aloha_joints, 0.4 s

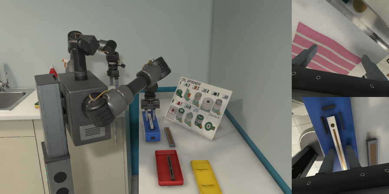R joints 112 -15 -112 86 -63 23 -58, 463 89 924, 0 0 -100, 94 -35 0, 30. L joints -12 123 11 118 -71 27 129, 375 510 1035, 0 0 -100, 0 -100 0, 110. Torso joints 679. Camera -207 -1361 1618, 38 86 -33, 91 -41 -2
[-0.210, 2.149, 0.198, 2.056, -1.242, 0.470, 2.256, 1.00, 1.953, -0.260, -1.960, 1.493, -1.105, 0.403, -1.012, 0.27, 0.679]

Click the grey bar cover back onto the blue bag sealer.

[-0.209, 2.149, 0.198, 2.057, -1.242, 0.470, 2.257, 1.00, 1.990, -0.249, -1.939, 1.496, -1.121, 0.437, -1.018, 0.27, 0.679]
